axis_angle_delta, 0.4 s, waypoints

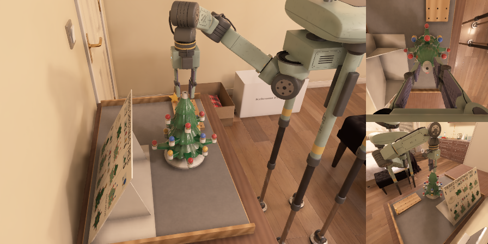R 660 107 297, 0 0 -100, -100 1 0, 30. Base. Camera 798 901 756, -13 -80 -59, -99 16 0

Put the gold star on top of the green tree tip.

position: 0.0 0.0 1.2; gripper: 3.2
base: 0.0 0.0 0.0
